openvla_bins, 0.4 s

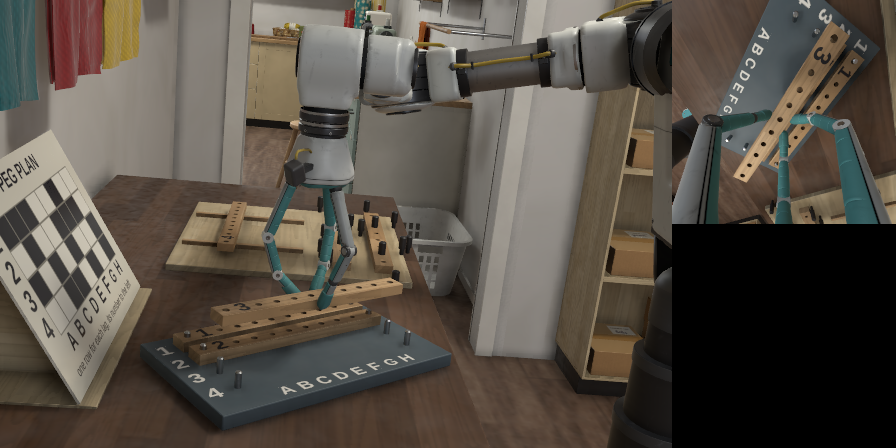R -34 87 1035, -9 96 27, -64 -27 72, 28, tips 0 -27 199, 12 9 199, -17 9 198. Base. Camera 453, 9 -96 -27

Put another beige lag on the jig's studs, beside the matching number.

128 143 125 128 130 128 18 128 128 128 128 128 128 128 128 128 128 128 128
